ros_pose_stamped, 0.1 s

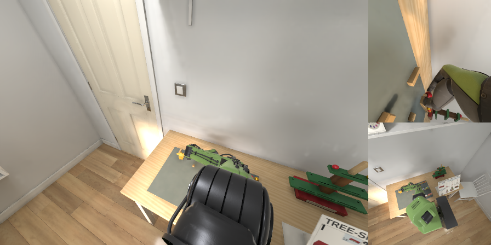R 125 -590 44, -83 9 -55, -13 -99 3, 7, tips 15 30 125, 15 61 126, 6 45 64, -10 42 58. Base. Head -60 39. Camera 93 -76 766, 39 -68 -63, -87 -50 0
pose: {position: {x: 0.1253, y: -0.5901, z: 0.0442}, orientation: {x: -0.877, y: 0.063, z: 0.475, w: 0.019}}
gripper: {position: 0.0074}
thumb: {thumb_x: 0.0150, thumb_y: 0.0305, thumb_z: 0.1245}
index: {index_x: 0.0154, index_y: 0.0608, index_z: 0.1256}
middle: {middle_x: 0.0064, middle_y: 0.0450, middle_z: 0.0643}
ring: {ring_x: -0.0098, ring_y: 0.0422, ring_z: 0.0576}
base: {forward: 0.0000, left: 0.0000, turn_left: 0.000}
head: {pan: -1.053, tilt: 0.677}

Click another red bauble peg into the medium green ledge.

pose: {position: {x: 0.1252, y: -0.5895, z: 0.0304}, orientation: {x: -0.882, y: 0.064, z: 0.465, w: 0.028}}
gripper: {position: 0.0000}
thumb: {thumb_x: 0.0164, thumb_y: 0.0400, thumb_z: 0.1219}
index: {index_x: 0.0163, index_y: 0.0522, index_z: 0.1230}
middle: {middle_x: 0.0063, middle_y: 0.0450, middle_z: 0.0641}
ring: {ring_x: -0.0098, ring_y: 0.0415, ring_z: 0.0584}
base: {forward: 0.0001, left: 0.0000, turn_left: 0.000}
head: {pan: -1.051, tilt: 0.677}
